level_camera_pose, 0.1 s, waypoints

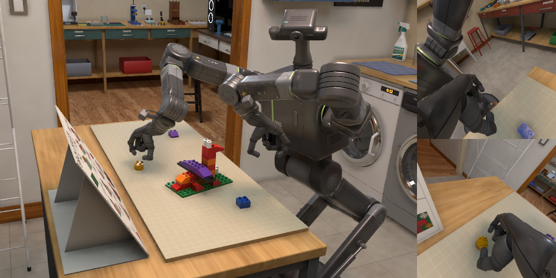R -203 593 1363, -15 98 -15, -72 -1 70, 23, tips 16 20 106, 16 73 108, 7 44 74, -10 40 66, -21 39 59. L 193 502 1193, 2 98 -20, -99 -1 -12, 32, tips 15 -14 108, 16 -79 109, 7 -43 74, -10 -40 66, -22 -39 60. Base. Camera 642, 1 35 94, 100 -4 0
R449648591485598485428499570023t500500500i500500500m500500500r500500500l500500500 L548626548502598480401499488032t500500500i500500500m500500500r500500500l500500500 B500500500

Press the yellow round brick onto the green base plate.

R449649591486598485428501569022t501500501i500500499m500500499l501500500 L557625533502598479401500488032t499500500i500500499
